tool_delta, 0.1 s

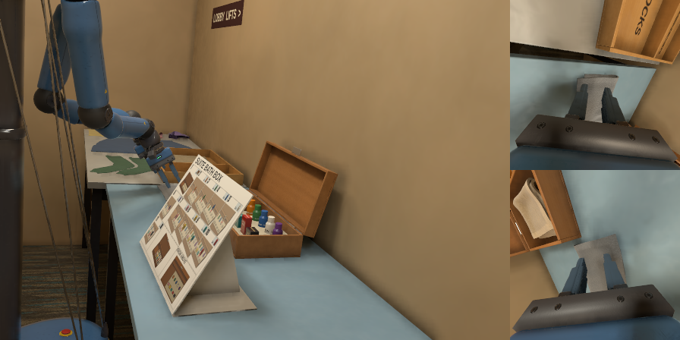R -254 447 1779, 54 84 2, -82 53 -20, 33. L -345 441 1966, 50 84 18, 79 -54 30, 28. Base. Camera 1344, 2 20 98, 99 -11 0

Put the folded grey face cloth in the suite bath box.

R493491492491505513504 L505502485506502497500 B500500500
